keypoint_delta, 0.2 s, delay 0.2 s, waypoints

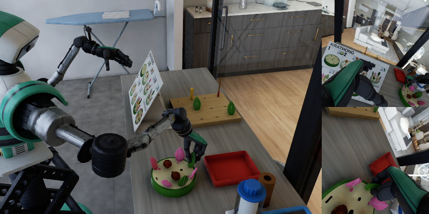R 105 786 834, -9 94 -33, 87 23 43, 2, tips 15 37 125, 24 54 126, 6 54 126, -10 42 58, -22 42 52. L -208 543 1213, 48 51 -71, -82 -2 -57, 96, tips 15 12 123, 21 -106 124, 4 -106 125, -13 -107 122, -28 -104 102. Base. Camera 867, -1 54 84, 100 3 0

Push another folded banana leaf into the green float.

R498502499508503503500500499t500500500i500500500m500500500r500499500l500500500 L500499500
